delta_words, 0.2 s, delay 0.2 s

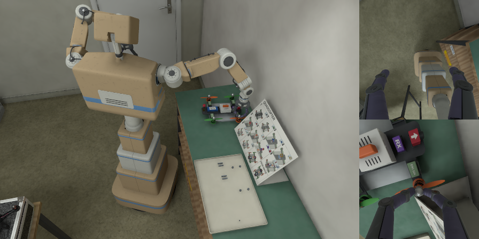R 385 1211 1092, 0 100 0, 96 0 -28, 14, tips 0 -16 146, 0 15 146. L -371 1013 1457, 0 100 0, 97 0 -24, 126, tips 0 75 146, 0 -74 147. Base. Camera 1293, -1 75 66, 100 1 0

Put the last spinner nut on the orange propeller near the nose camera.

R right 0 cw 37 close 14t500507497i500488496 L right 0 B500500500
